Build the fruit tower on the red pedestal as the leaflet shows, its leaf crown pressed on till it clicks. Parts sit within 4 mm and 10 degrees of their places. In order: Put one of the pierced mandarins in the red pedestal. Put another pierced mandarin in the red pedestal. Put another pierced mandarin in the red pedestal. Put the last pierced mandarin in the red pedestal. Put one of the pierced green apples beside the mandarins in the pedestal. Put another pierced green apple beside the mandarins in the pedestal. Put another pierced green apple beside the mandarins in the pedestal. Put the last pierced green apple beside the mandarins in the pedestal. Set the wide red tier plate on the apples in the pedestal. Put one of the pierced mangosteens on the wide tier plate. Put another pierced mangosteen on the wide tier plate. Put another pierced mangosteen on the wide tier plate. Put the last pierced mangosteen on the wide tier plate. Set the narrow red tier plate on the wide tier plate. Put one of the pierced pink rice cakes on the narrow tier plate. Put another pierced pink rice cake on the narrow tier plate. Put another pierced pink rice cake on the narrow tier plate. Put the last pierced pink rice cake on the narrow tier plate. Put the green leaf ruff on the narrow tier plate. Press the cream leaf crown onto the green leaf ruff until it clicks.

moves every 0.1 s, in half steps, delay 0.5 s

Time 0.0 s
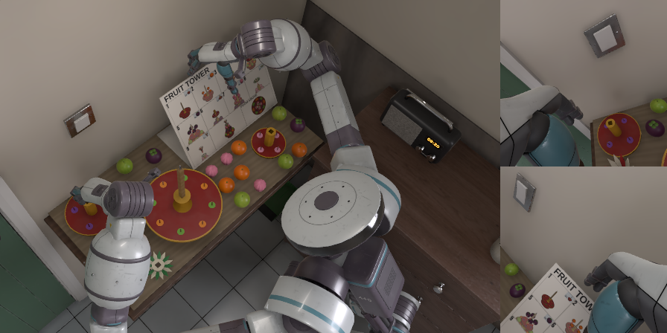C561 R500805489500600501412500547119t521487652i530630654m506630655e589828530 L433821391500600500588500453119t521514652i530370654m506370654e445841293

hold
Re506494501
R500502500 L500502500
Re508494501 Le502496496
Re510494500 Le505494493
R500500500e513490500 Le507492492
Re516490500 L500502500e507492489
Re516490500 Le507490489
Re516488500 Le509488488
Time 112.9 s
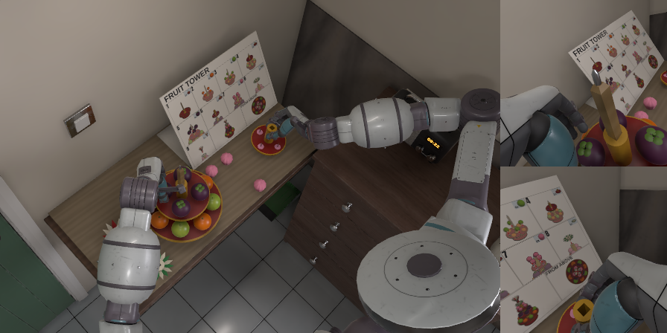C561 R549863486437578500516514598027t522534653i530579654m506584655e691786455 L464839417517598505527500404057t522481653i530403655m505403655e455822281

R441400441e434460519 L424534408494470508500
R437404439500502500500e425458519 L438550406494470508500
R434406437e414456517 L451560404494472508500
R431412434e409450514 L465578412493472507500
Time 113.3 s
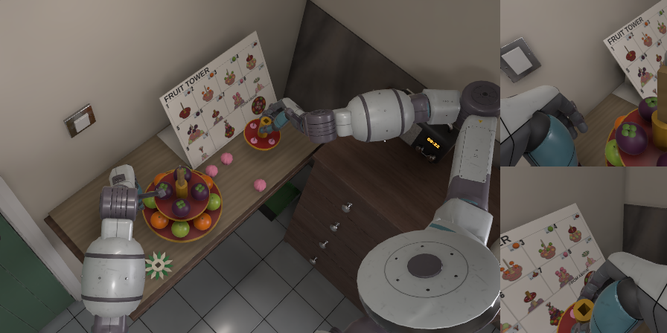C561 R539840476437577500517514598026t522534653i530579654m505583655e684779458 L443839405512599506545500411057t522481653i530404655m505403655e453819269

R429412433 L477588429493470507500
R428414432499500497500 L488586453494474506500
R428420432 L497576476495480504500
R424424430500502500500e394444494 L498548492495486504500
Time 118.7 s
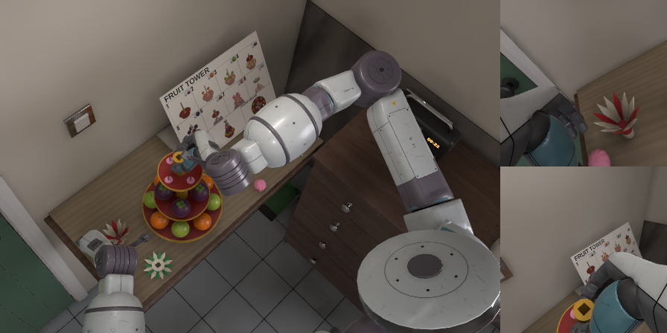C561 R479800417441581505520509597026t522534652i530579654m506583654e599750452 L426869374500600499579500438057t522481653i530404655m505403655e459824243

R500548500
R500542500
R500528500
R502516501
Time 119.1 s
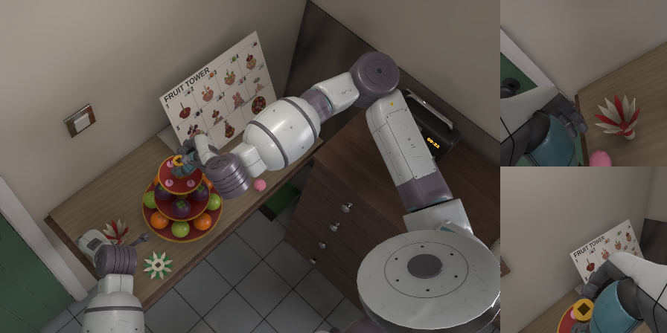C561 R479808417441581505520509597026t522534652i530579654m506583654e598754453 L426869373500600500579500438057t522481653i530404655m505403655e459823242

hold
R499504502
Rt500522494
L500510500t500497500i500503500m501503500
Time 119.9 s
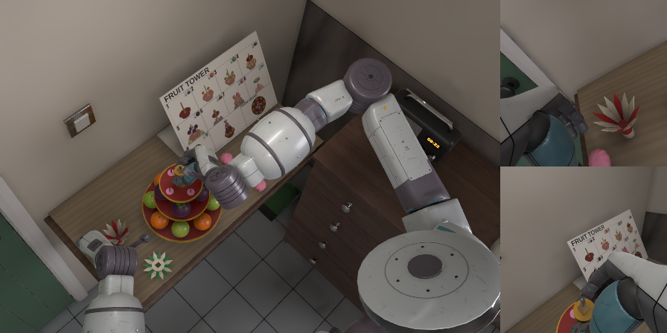C561 R479818417441580505520509598026t522534652i530578654m506583654e597759454 L426869373500600500579500438057t522481653i530404655m505403655e458823242

L500538500t500499500i500501500m500501500
L499524502i500497500
L499510502
Li500498500
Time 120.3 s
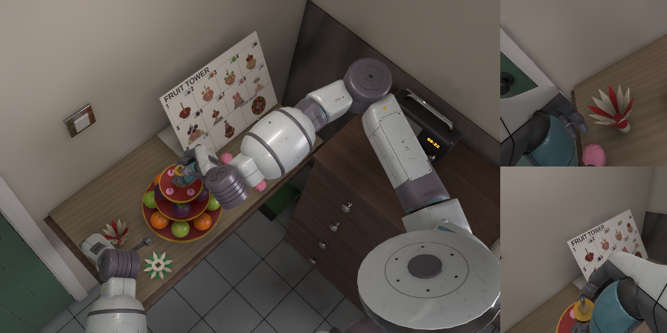C561 R479818417441580505520509598026t522534653i530578654m506582654e597759454 L427877373500600500579500438051t522478653i530407655m506405654e460826241

R500504500
hold
Lt500501500
hold
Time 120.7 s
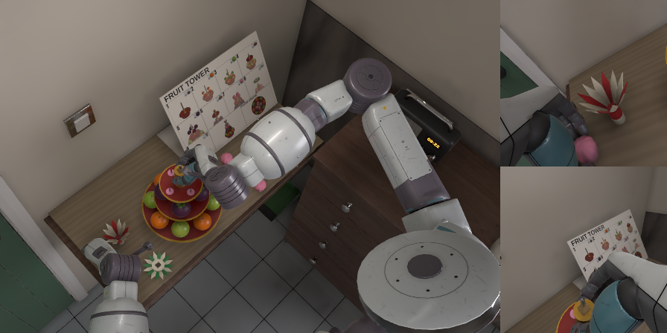C561 R479818417441580505520509598026t522534653i530578654m506582654e597759454 L427883373500600500579500438049t522476653i530407654m506407654e461828241

L501500503
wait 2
L500500500
hold
R500500500
hold
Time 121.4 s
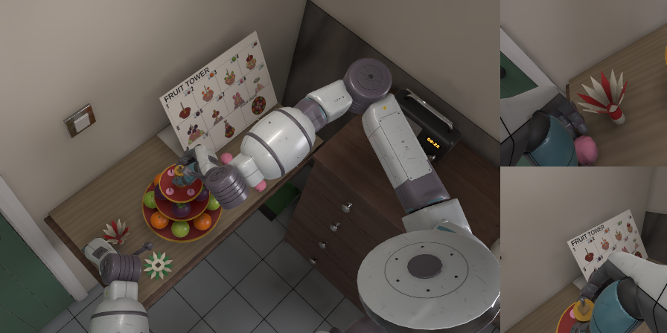C561 R479818417441580505520509598026t522534653i530578654m506582654e597759454 L427882373500600500579500438050t522477653i530407654m506407654e461828241

hold
hold
R500500500
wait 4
Rt500511497i500493498m500495498 Lt500497500i500503500m500503500
Rt501500500i500499500m500499500 Lt500493500i500506500m500507500
Rt500499500i500501500m500501500 Lt500490500i500509500m500510500
Lt500490500i500510500m500506500
Rt500500499i500501500m500501500 Lt500497500i500502500m500501500
Ri500501500m500501500 Lt501492498i500504499m500502499
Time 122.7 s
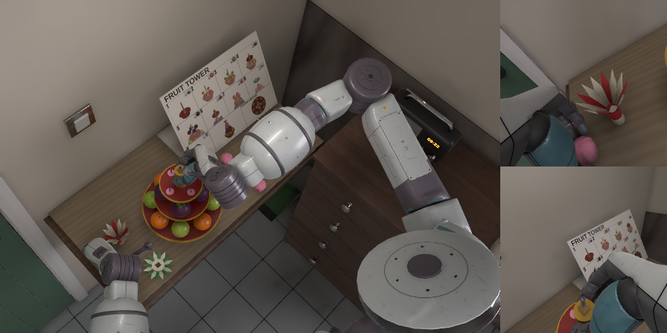C561 R479818417441581505520509598027t522534653i530578654m506583654e597759454 L427882373500600500579500438049t522477653i530407654m506407654e461828241

Rt500496500i500505500m500505500 Lt501485496i499508497m500504498
Rt499494501i500509500m500507500 Li499510497
Rm500505500 Lt501485496i500512497m500507498
Rt500498500m500501500
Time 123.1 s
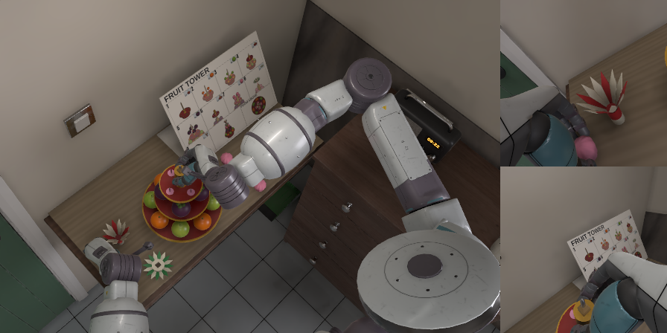C561 R479818417441581505520509598030t522531653i530580654m506584654e597759454 L427882373500600500579500438034t522469654i530415655m506415655e461828241

R507492500 L500488500
R523476498 L500466500
R536462500 L502436501
R543456505499500497500 L507408500500504500500
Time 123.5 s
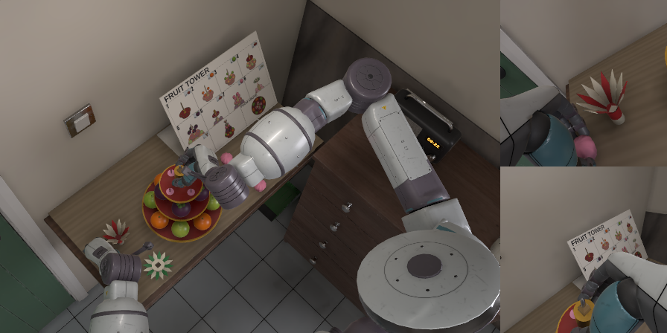C561 R479818417441581505520509598043t521526653i530588654m506591654e597759454 L427883373500600500579500438031t521467653i530415654m506416654e461828241

R545474523498498492500 L517388499500514500500
R544510546498498484500 L531378501500530500500e483448489
R544550568498496477500 L547382502498544499500e485446487
R540572577498496474500 L558384507498552499500e487452494
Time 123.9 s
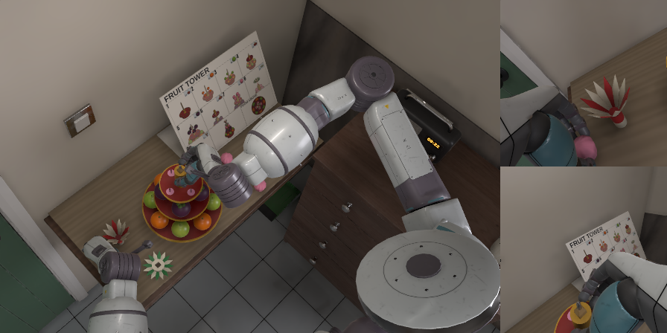C561 R481815417441581505520509598043t522526653i530589654m506590654e599758454 L427878373500600500579500438030t521467653i531416654m505417654e460827241

R537584581498496474500 L567388511499558497500e488460504
R537588578498496474500 L575392517499560497500e486468517
R535590577499496473500 L584400522499560497500
R534590576501496474500 L588404530499560497500
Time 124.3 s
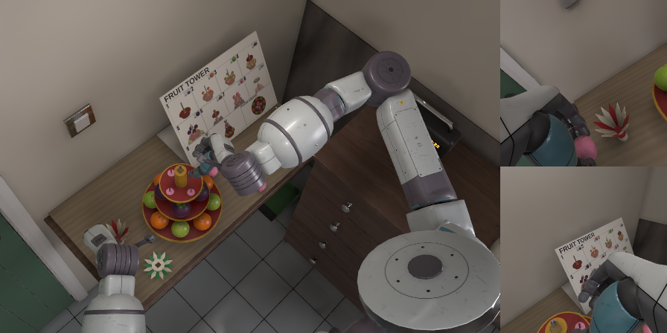C561 R492815425450586503519508598043t522526653i530589654m506590654e611756458 L433851373499600500565501424030t521467653i531416654m505417654e457816239

R532596574500496476500e508530506 L593416541499560497500
R529596575500496476500e502526504 L595422552499560497500
R529594572501498474500 L597436563499558497500
R525590567502498475500 L598450573499558497500
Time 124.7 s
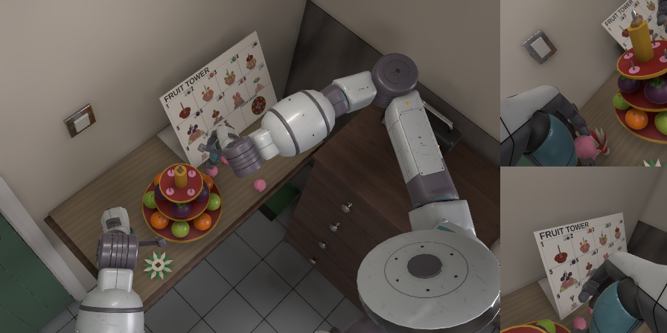C561 R501834442468595501518505598043t522526653i530589654m506590654e618762461 L449828376499600500528500404030t521467653i531416654m505417654e454809243

R521578555502496479500 L594468582499560497500e497498630
R513560538501496484500 L585488588499560497500
R508538520502498489500 L566504581500550500500
R503518507 L545520559500536500500
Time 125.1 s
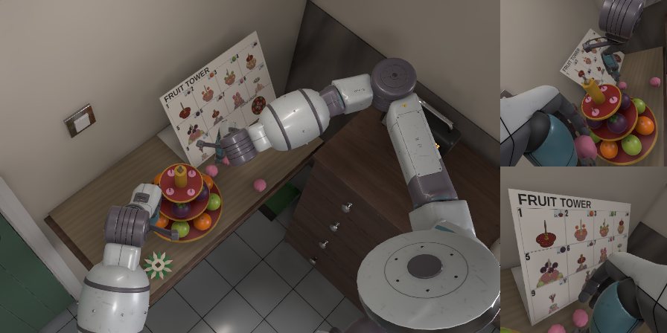C561 R508854458487599499516503599043t522526653i530589654m506590654e619769462 L469812386499600500485500401030t521467653i531416654m505417654e450808261

L524520533501522498500
R499496497500500500500 L509512511501510498500
hold
hold
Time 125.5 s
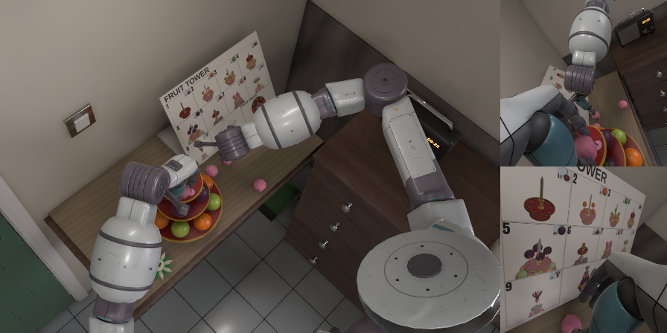C561 R512868467500600500514500599043t522526653i530589654m506590654e616774462 L486809404499600500446499416030t521467653i531416654m505417654e451808287

hold
R502502501
hold
R502500501 L500500500
